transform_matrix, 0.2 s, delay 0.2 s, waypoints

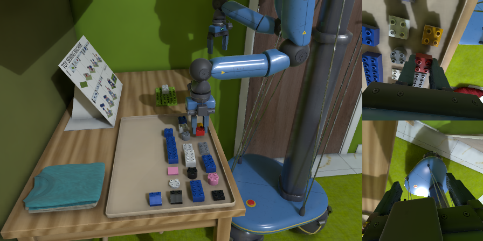R 326 -266 158, 0 1 -100, -63 -78 0, 94. L 321 327 40, 0 0 -100, -94 -35 0, 30. Base. Camera 194 1153 574, 20 -84 -51, -98 -22 -2
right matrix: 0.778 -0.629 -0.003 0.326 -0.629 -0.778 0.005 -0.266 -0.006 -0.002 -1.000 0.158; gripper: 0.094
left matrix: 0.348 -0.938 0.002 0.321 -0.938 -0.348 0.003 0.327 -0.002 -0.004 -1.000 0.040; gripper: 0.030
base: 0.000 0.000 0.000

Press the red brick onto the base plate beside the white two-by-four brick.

right matrix: 0.781 -0.625 -0.005 0.326 -0.625 -0.781 0.003 -0.266 -0.006 0.001 -1.000 0.158
left matrix: 0.356 -0.934 0.001 0.356 -0.934 -0.356 0.003 0.274 -0.003 -0.002 -1.000 0.075; gripper: 0.001
